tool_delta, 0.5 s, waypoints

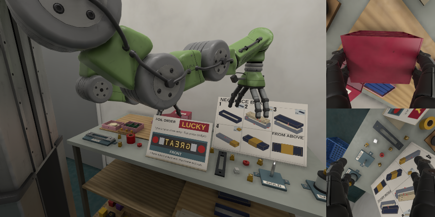R 339 177 603, 0 100 0, -28 0 96, 126, tips 18 -74 147, 18 74 147, -18 74 147, -18 -74 147. L 41 337 942, 0 100 0, -96 0 -29, 125, tips 18 72 146, 18 -69 147, -18 -69 147, -18 71 146. Base. Camera 456, 0 28 96, 100 -1 0

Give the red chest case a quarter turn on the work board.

R500500500 L470526507500499418485t500488503i500523505m500524505r500471505 B500500500
